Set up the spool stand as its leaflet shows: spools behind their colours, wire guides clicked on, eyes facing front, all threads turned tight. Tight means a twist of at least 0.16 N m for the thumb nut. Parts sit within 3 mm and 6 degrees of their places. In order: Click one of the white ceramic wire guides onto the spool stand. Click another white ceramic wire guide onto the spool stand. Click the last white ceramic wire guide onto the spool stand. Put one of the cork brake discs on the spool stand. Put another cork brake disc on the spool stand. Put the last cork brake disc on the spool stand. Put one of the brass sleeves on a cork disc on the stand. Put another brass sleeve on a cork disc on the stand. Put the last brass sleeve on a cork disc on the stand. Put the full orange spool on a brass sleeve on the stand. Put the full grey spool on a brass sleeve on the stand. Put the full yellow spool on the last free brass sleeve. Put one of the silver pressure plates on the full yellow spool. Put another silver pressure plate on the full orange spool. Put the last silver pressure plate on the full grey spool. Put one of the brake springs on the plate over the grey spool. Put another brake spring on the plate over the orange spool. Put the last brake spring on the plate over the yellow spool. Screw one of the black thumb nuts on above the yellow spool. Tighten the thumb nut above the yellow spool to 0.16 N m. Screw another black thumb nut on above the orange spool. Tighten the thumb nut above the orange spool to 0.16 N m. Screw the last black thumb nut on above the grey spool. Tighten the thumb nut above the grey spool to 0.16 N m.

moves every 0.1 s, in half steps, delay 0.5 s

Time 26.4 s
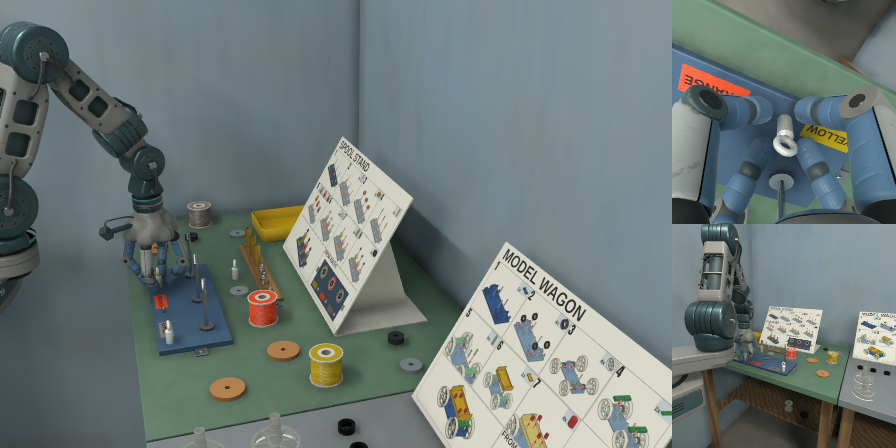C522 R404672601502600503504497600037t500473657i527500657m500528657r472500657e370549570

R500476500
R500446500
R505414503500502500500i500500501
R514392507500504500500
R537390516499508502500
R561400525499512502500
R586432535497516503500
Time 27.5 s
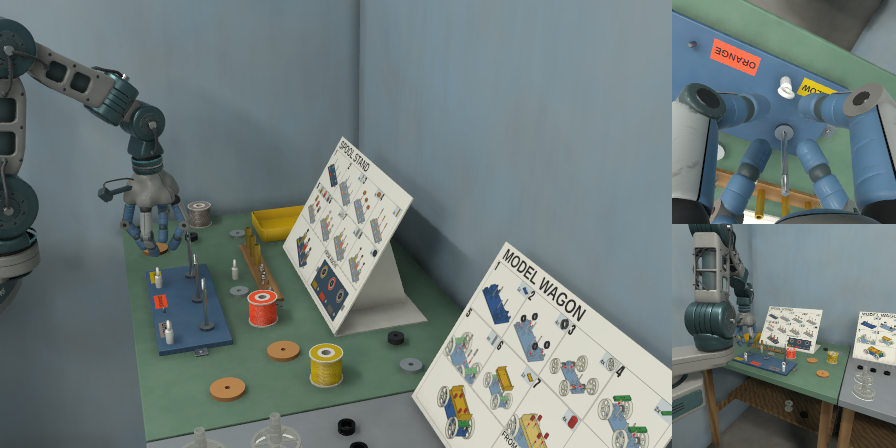C522 R408649602502600503507496600040t500471658i529500658m500529657r471500658e359545561

R566580526498514499500
R537584516500508498500
R516572507501504498500
R504546501
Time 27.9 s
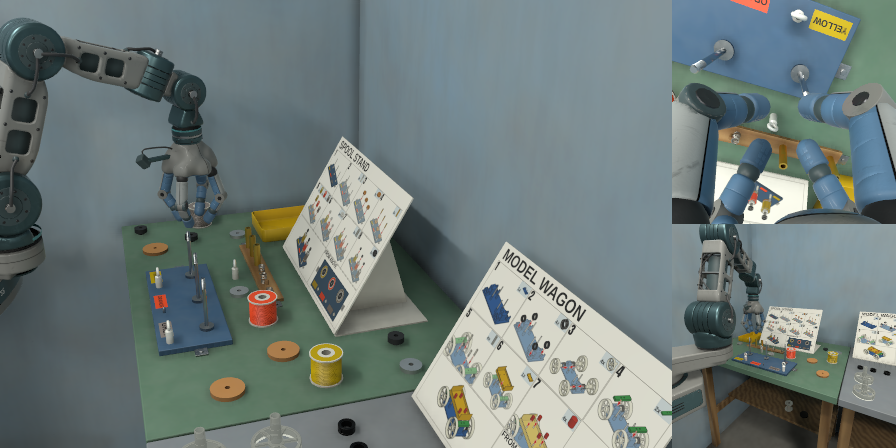C522 R427640610500600501519499598040t500471658i529500658m500529657r471500658e371549572

R500518500500502498500
R500502500
R500500500
R500502500500502500500
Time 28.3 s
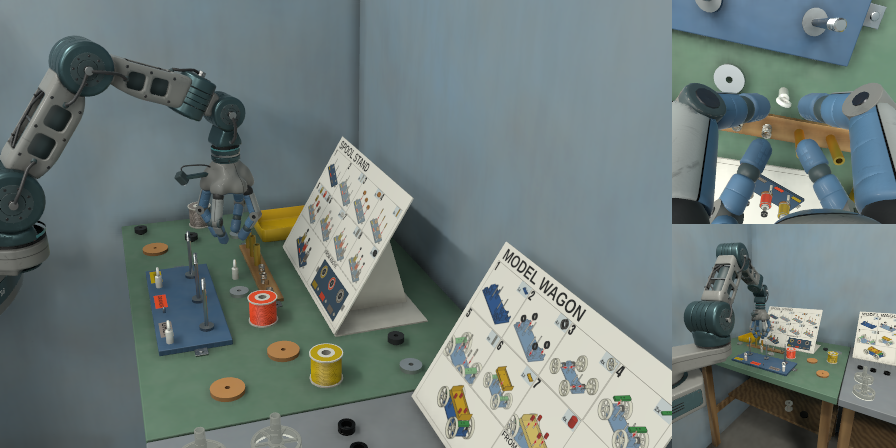C522 R442654616499600500528501596040t500471658i529500658m500529657r471500658e386558582

R500510500500520500500
R500524502500544500500
R502532501500566500500
R502534500500578500500
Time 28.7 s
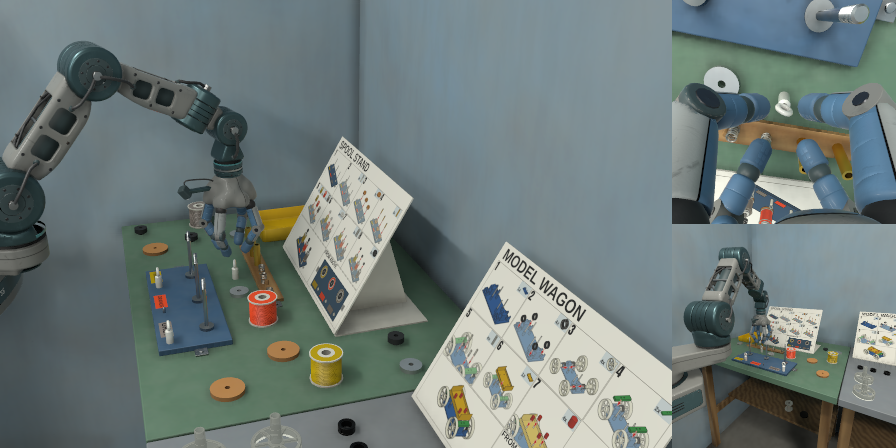C522 R442659616500600500529500596040t500471658i529500658m500529657r471500658e388560584

R500532500500578498500
R500534502500570498500
R500538500500546500500
R500538500
